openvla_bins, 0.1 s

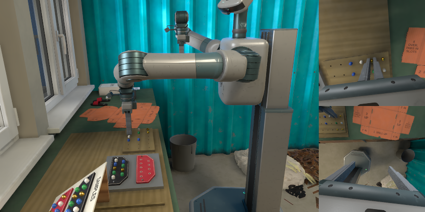R 132 -251 1490, 3 96 29, 10 -29 95, 128. L -153 130 1287, 3 95 30, -7 -29 95, 11. Base. Camera 537, -3 -96 -29

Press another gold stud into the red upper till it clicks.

128 128 128 128 128 128 255 130 123 118 128 128 128 0 128 128 128
